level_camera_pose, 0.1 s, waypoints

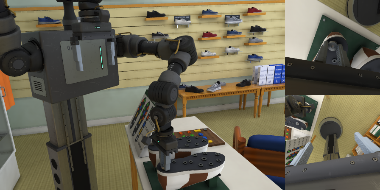R -145 86 661, 0 100 0, -65 0 -76, 110. L 61 489 717, 0 100 0, -41 0 91, 23. Base. Camera 1442, -1 28 96, 100 5 0
R464522415500600500435500424110 L515622429500600500459500591023 B500500500

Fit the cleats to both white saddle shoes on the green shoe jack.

L515622429500600500505500600000 B500500499
